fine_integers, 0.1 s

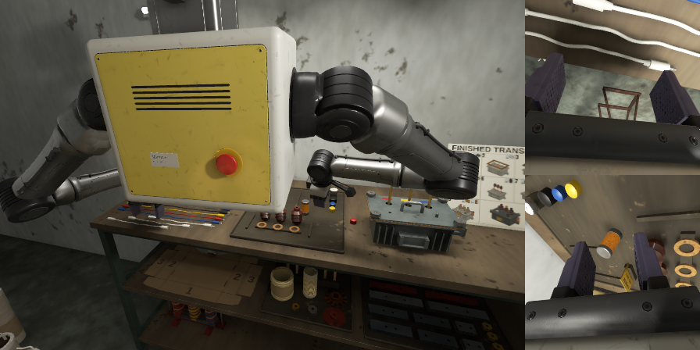R 406 -212 129, 46 -4 -89, -86 23 -45, 44. L 311 440 61, 0 0 -100, 0 -100 0, 94. Base. Camera -451 -207 573, 90 22 -38, 22 -97 -4
40589,-21157,12927,-17037,21696,-4559,4382,31097,44044,6061,-31412,-5,7,9400,0,0,0

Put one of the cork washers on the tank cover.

39434,-18691,12290,-21328,17629,-6264,4382,31092,44046,6055,-31416,-5,3,9400,1,2,2
